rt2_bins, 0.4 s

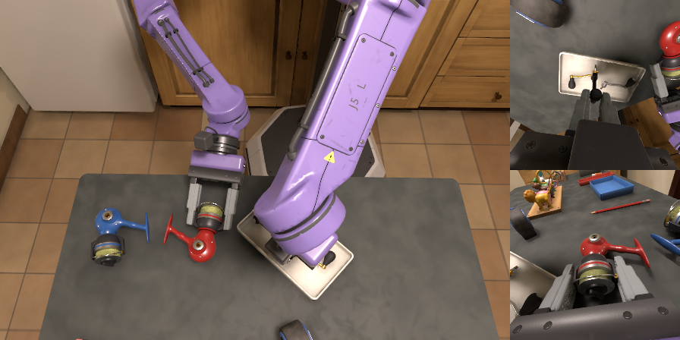R 600 64 23, 81 43 -39, 47 -88 0, 56. L 573 225 120, -19 -5 -98, -10 -99 7, 17. Camera 778 302 713, -39 -30 -87, -60 80 0

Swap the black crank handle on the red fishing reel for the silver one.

0 128 128 128 128 128 128 129 117 138 118 141 159 144 255
